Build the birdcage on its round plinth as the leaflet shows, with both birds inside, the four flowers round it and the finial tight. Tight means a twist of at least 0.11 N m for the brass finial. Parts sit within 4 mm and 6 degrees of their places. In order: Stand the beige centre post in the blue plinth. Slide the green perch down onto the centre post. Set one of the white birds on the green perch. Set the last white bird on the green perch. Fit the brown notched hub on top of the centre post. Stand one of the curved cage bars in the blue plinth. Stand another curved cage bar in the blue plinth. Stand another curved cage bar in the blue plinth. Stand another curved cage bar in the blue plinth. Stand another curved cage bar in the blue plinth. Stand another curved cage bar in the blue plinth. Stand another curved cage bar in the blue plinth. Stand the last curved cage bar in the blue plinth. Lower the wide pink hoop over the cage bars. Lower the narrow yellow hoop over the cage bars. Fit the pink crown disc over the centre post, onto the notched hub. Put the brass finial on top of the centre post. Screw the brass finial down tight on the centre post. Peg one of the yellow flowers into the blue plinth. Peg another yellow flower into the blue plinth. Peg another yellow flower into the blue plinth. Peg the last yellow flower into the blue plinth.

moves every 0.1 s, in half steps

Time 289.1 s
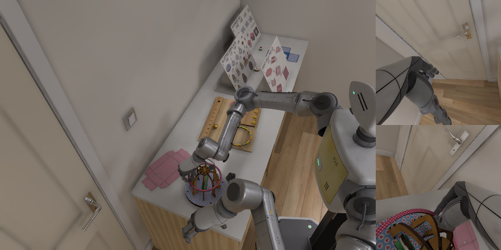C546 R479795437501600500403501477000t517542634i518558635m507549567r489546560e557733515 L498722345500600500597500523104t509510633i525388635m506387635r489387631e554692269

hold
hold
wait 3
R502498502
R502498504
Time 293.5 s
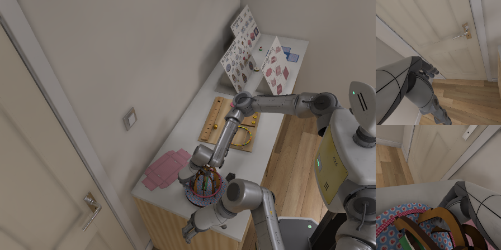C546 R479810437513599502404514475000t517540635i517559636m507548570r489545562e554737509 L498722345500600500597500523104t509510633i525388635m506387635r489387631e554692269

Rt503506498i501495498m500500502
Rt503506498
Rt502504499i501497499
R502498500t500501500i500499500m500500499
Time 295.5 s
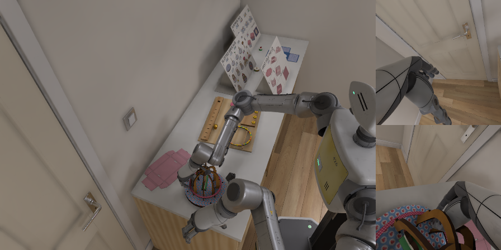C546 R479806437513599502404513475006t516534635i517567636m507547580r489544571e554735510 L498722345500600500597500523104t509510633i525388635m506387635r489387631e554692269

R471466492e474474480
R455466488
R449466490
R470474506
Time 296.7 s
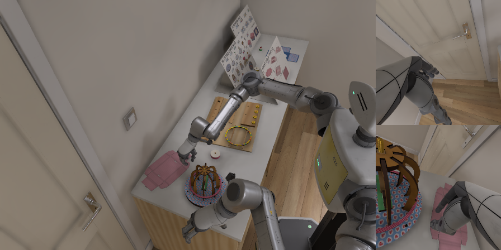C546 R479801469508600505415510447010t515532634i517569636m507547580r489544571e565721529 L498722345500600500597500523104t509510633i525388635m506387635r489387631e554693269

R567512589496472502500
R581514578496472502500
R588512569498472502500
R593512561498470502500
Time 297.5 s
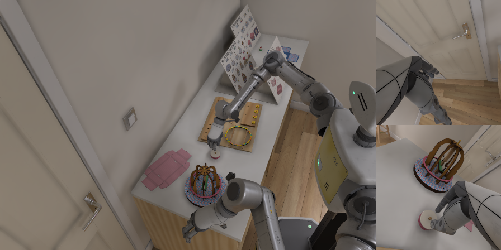C546 R517807498501600503445503416010t515532635i517569636m507547580r489544571e595707548 L498722345500600500597500523104t509510633i525388635m506387635r489387631e554693269

R605510536498472498500
R597512532498472498500
R589512529496476498500
R574512524496482498500
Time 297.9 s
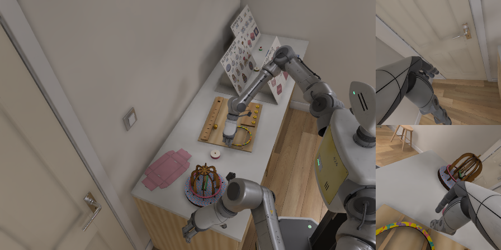C546 R540810507499600500464500407010t515532635i517569636m507547580r489544571e608702552 L498722345500600500597500523104t509510633i525388635m506387635r489387631e554693269

R560510519498488498500
R541512515
R527512508
R514506503
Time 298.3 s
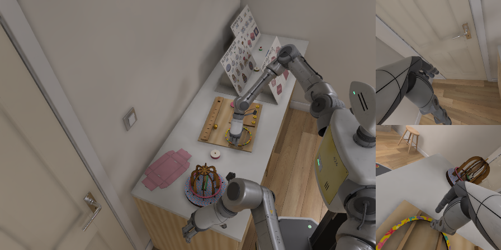C546 R548813509500600500468500405010t515532635i517569636m507547580r489544571e613702553 L498722345500600500597500523104t509510633i525388635m506387635r489387631e554693269

hold
R502498498
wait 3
R502498496
hold
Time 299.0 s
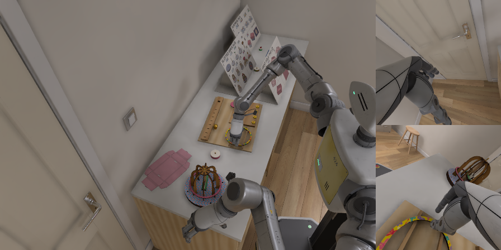C546 R548813509500600500468500405010t515532635i517569636m507547580r489544571e613702553 L498722345500600500597500523104t509510633i525388635m506387635r489387631e554693269

hold
R500500498
R494510502
R491522507
R493526507
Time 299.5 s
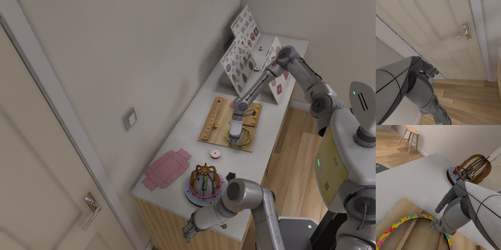C546 R547814510500600500468500405010t515532635i517569636m507547580r489544571e612704553 L498722345500600500597500523104t509510633i525388635m506387635r489387631e554693269

R498524504
R502514498
hold
hold
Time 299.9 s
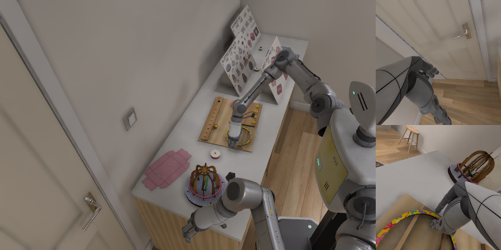C546 R546819510500600500468500405010t515532635i517569636m507547580r489544571e611707552 L498722345500600500597500523104t509510633i525388635m506387635r489387631e554693269

hold
R502498500t501503500i500498500
Rt501506500i500494500
Rt501506500
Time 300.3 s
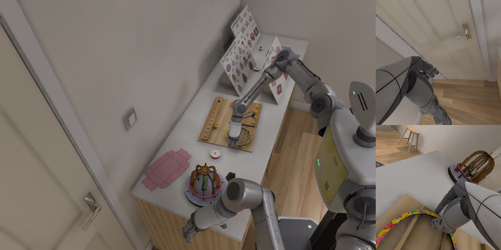C546 R546819510500600500468500405006t516535635i517567636m507547580r489544571e611707552 L498722345500600500597500523104t509510633i525388635m506387635r489387631e554693269

Rt501505500i501494500
Rt501505500i501494500
Rt501505500i501494500
Rt500503500i500495500
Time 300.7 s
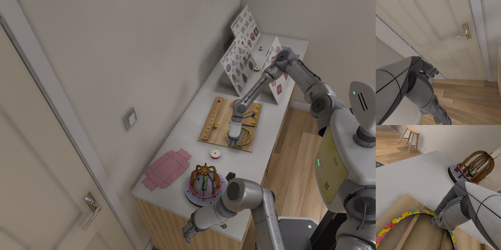C546 R546819510500600500468500405000t517540635i517561636m507547580r489544571e611707552 L498722345500600500597500523104t509510633i525388635m506387635r489387631e554693269

Rt501510496i502489495m500500499r500500499
Rt502520491i504479490m500500496r500500497
Rt503529486i505472485
Rt503528488i505474487m500500497r500500497
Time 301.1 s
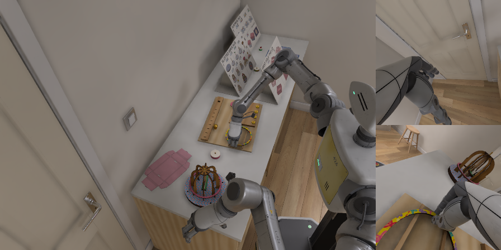C546 R546819511500600500468500405000t517541634i518558635m507547577r489544569e611707552 L498722345500600500597500523104t509510633i525388635m506387635r489387631e554693269

Rt503527488m500500497r500500497
R502496498t503527488m500500497r500500497
R502488498t503527488i505474487m500500497r500500497e492490499
R502480498t503527488m500500497r500501497
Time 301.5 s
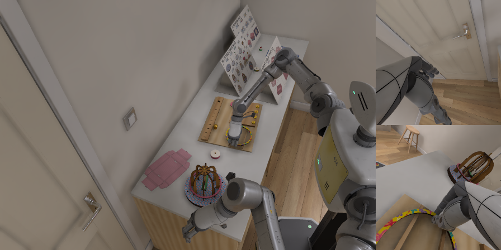C546 R546817510500600500468500405000t517541634i518558635m507547573r489544565e611706552 L498722345500600500597500523104t509510633i525388635m506387635r489387631e554693269

R502476500t503527488m500500497r500501497
R500474500t503527488m500500497r500501497
R502474498t503527488m500500497
R502474498t503527488m500501497r500501498
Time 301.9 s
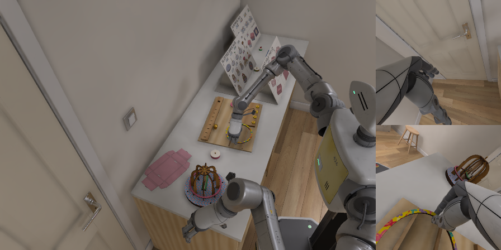C546 R546812510500600500468500405000t517541634i518558635m507548569r489545561e612702553 L498722345500600500597500523104t509510633i525388635m506387635r489387631e554693269

R502476498500498500500t503527488
R502480498t503527488r500501499
R502486500t503527488
Rt503527488
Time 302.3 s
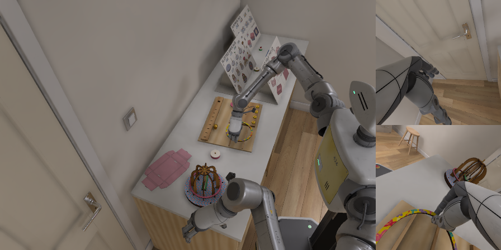C546 R546809511500600500468500405000t517541634i518558635m507549568r489546560e613699553 L498722345500600500597500523104t509510633i525388635m506387635r489387631e554693269

Rt503527488
Rt503527488
R502496496t503527488
R499486488t503527488
R494476480500498500500t503527488
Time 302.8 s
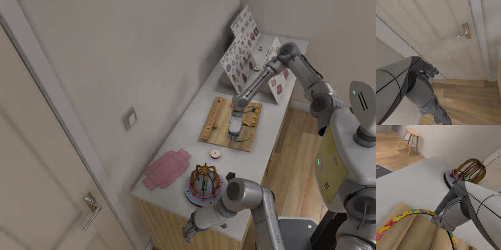C546 R546808510500600500468500405000t517541634i518558635m507549568r489546560e613699553 L498722345500600500597500523104t509510633i525388635m506387635r489387631e554693269

R487470467500488500500t503527488
R484466453500480500500t503527488
R477458440500472500500t503527488
R474454428500466500500t503527488
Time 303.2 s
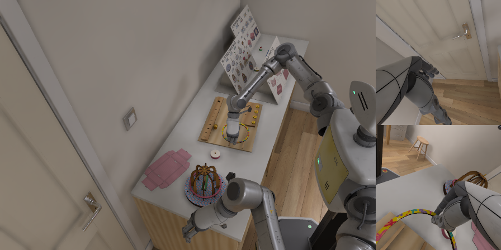C546 R542800500500600500482500402000t517541634i518558635m507549568r489546560e609699552 L498722345500600500597500523104t509510633i525388635m506387635r489387631e554693269

R472452422500464500500t503527488
R472452422500464500500t503527488e434510483
R472452422502464498500t503527488
R471452420502464498500t503527488
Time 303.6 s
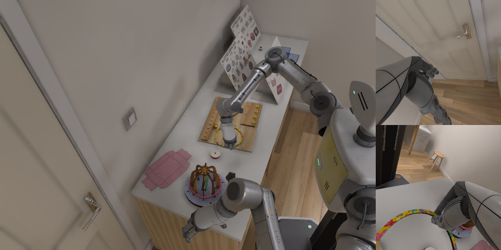C546 R534789481500600501514501401000t517541634i518558635m507549568r489546560e596701549 L498722345500600500597500523104t509510633i525388635m506387635r489387631e554693269

R471452420500464500500t503527488
R472452422498466500500t502527488
R472454422500466498500t502527488
R471452420500464500500t502527488
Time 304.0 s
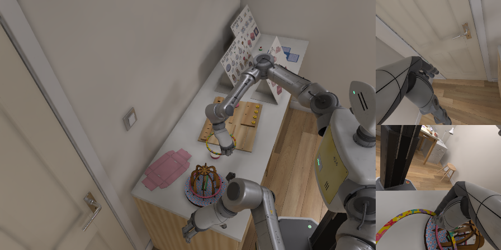C546 R528780466501600500537500407000t517541634i518558635m507549568r489546560e579705541 L498722345500600500597500523104t509510633i525388635m506387635r489387631e554693269

R471452420500464500500t502527488e413500443
R472454422500464500500t502527488
R471458420500464500500t502527488
R471464420500464500500t502527488
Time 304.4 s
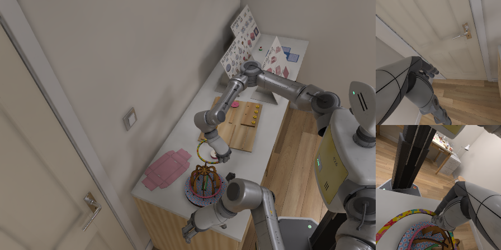C546 R520769446500600501564500423000t517541634i518558635m507549568r489546560e561705528 L498722345500600500597500523104t509510633i525388635m506387635r489387631e554693269

R471490420502464500500t502527488
R474518426502466500500t502527488
R482546447500468500500t502527488e448532424
R492564473500472500500t502527488e467534444
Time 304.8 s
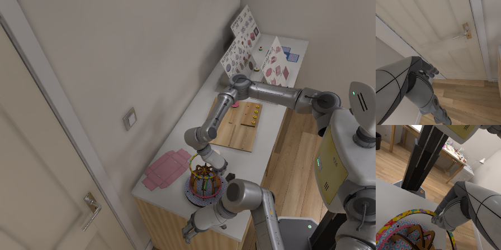C546 R515776432501600501582500442000t517541634i518558635m507549568r489546560e547710510 L498723345500600500597500523104t509510633i525388635m506387635r489387631e554693269

R499562490500480502500t502527488
R504550500500488502500t502527488
R504536502500494502500t502527488
R502526502t502527488
